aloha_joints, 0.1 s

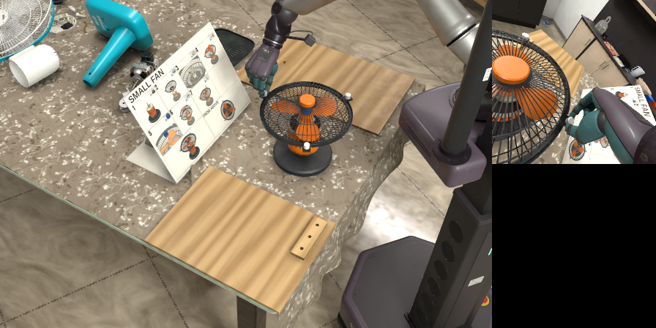R joints -24 60 20 72 24 51 -108, 447 422 194, 5 1 -100, -59 81 -2, 5, tips 15 31 124, 16 58 126, 6 45 63, -10 43 56, -22 42 51. Torso joints 790. Base. Camera -839 946 1391, 64 -23 -74, -35 -94 -1
[-0.426, 1.041, 0.357, 1.262, 0.424, 0.885, -1.884, 0.06, 0.015, 0.031, 0.124, 0.016, 0.058, 0.126, 0.006, 0.045, 0.063, -0.010, 0.043, 0.056, -0.022, 0.042, 0.051, 0.790, 0.000, 0.000, 0.000]

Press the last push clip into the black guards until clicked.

[-0.426, 1.034, 0.356, 1.260, 0.422, 0.892, -1.878, 0.13, 0.015, 0.025, 0.124, 0.016, 0.066, 0.125, 0.006, 0.045, 0.064, -0.010, 0.043, 0.056, -0.021, 0.042, 0.051, 0.790, 0.000, 0.000, 0.000]
